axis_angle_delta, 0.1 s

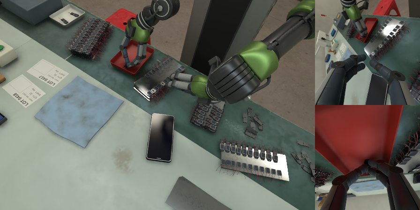R 197 -213 27, 46 3 -89, -1 100 3, 0, tips 0 -8 145, 12 10 146, -12 8 146. L 254 8 121, -11 -79 -60, -47 57 -67, 7, tips 0 13 146, 12 -11 146, -12 -12 146. Camera 638 151 621, -49 -25 -84, -56 82 9

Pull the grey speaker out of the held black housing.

right position: 0.1 0.0 -0.1; thumb: 0.0 0.2 -0.1; index: 0.0 -0.3 -0.1; middle: 0.0 -0.2 -0.1
left position: 0.0 0.0 0.0; gripper: 0.7; thumb: 0.0 0.0 0.0; index: 0.0 0.0 0.0; middle: 0.0 0.0 0.0
